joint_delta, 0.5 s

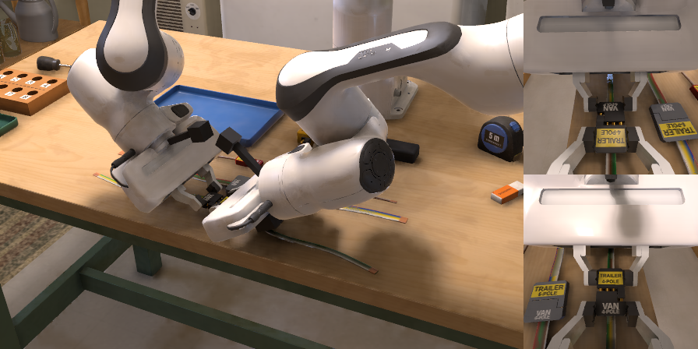R joints -55 38 35 129 33 48 36, 515 -393 39, -5 78 -62, 100 6 -1, 32. L joints 30 81 49 64 50 5 67, 512 -350 36, 4 -87 -49, -100 -4 0, 32. Camera 1194 218 637, -68 -50 -53, -57 82 -4

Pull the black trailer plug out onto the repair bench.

R496496494493495498502468 L475493509528503505480490
